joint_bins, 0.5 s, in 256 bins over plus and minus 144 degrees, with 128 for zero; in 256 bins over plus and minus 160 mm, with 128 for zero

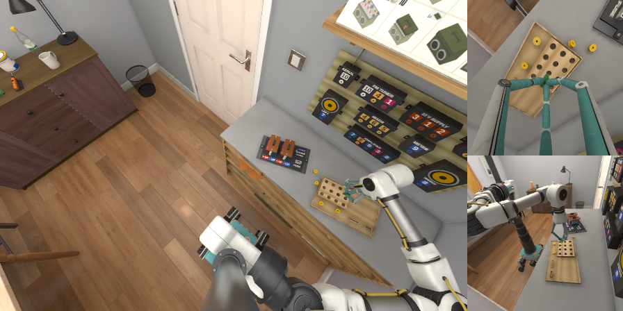R joints 91 58 -89 113 88 -89 42, 556 -279 131, 2 1 -100, 97 23 2, 3, tips 0 -9 198, 4 6 197, -4 6 198. Torso joints 360. Base. Camera 51 27 1042, 31 26 -91, 63 -77 -1

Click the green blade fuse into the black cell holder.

127 116 128 124 127 128 135 69 128 128 128 128 127 127 127 127 127 131 128 128 128
